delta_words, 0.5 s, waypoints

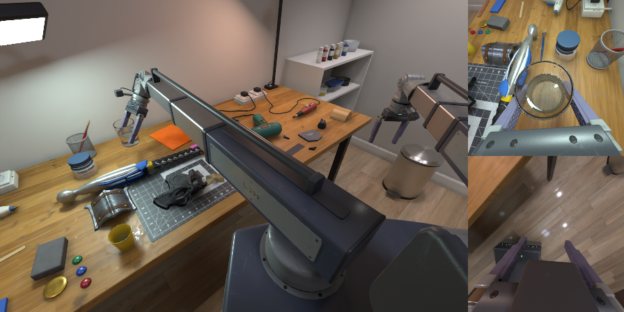R 614 509 740, 0 100 0, 99 0 -12, 80. L -440 455 714, -40 77 -49, -77 0 63, 71. Camera 1313, -1 62 79, 100 2 0

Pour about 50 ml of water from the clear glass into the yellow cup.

R down 12 L right 1 down 11 tipnear 1 close 10
